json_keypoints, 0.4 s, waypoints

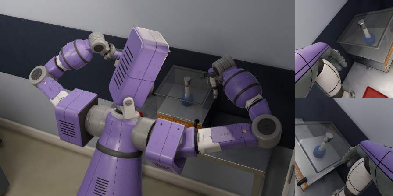R 461 -213 334, 1 0 -100, 88 47 1, 70, tips 15 4 124, 24 89 125, 6 89 125, -10 40 66. L 450 202 324, 0 -1 -100, -83 57 0, 56, tips 15 -11 124, 24 -82 125, 6 -82 126, -10 -40 66. Base. Camera -748 -568 1380, 66 37 -65, 43 -90 -7
{"right": {"points": [460.0, -212.8, 453.5, 421.5, -234.4, 333.2, 500.5, -191.8, 333.8], "thumb": [14.6, 4.3, 124.3], "index": [24.2, 89.4, 125.2], "middle": [5.8, 88.7, 125.2], "ring": [-10.2, 40.2, 66.0]}, "left": {"points": [450.5, 202.2, 443.9, 419.1, 223.1, 323.8, 481.9, 180.2, 324.0], "thumb": [15.2, -11.0, 124.2], "index": [24.0, -82.2, 125.3], "middle": [6.4, -81.9, 125.6], "ring": [-10.0, -40.5, 66.0]}, "base": [0.0, 0.0, 0.000]}

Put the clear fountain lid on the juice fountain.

{"right": {"points": [453.0, -226.2, 453.5, 412.8, -248.0, 333.8, 492.5, -205.9, 333.3], "thumb": [14.7, 3.5, 124.2], "index": [24.2, 89.5, 125.2], "middle": [5.8, 88.9, 125.2], "ring": [-10.2, 40.2, 66.1]}, "left": {"points": [450.8, 202.6, 443.7, 419.4, 223.6, 323.6, 482.3, 180.6, 323.8], "thumb": [15.3, -10.7, 124.2], "index": [24.0, -82.3, 125.3], "middle": [6.4, -82.0, 125.6], "ring": [-10.0, -40.6, 65.5]}, "base": [0.0, -0.1, 0.000]}
